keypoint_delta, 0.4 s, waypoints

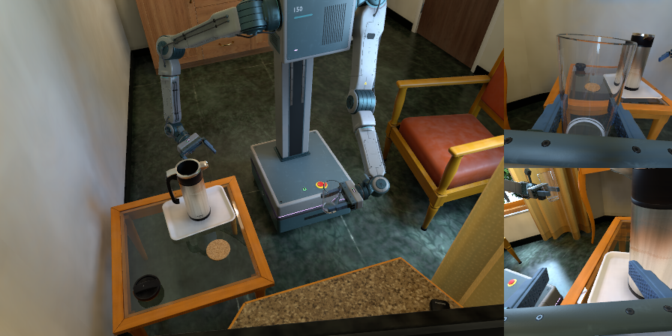R -288 1095 1179, 68 34 -65, -71 11 -69, 110. L 221 1084 889, -97 11 -23, -24 0 97, 61. Camera 1692, -5 70 71, 100 6 0

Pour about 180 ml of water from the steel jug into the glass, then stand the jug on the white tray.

R497504499496502487487499497 L500500500502499490497499509
